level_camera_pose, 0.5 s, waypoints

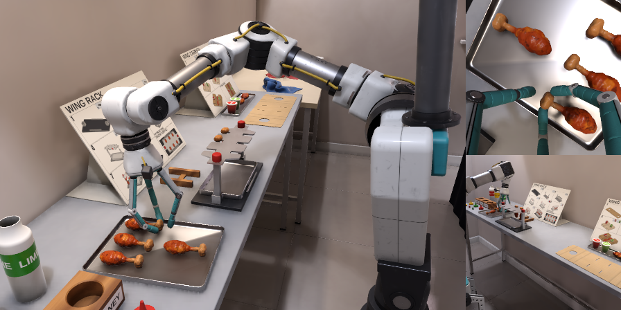R -168 522 723, 17 98 -3, -97 18 16, 27, tips 0 -20 199, 17 9 199, -18 10 199. Base. Camera 1399, 0 43 90, 100 0 0
R458630431517598497403518516027t500500500i500500500m500500500 B500500500

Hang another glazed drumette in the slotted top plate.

R446611433511599498402511516024i498500500m502499500
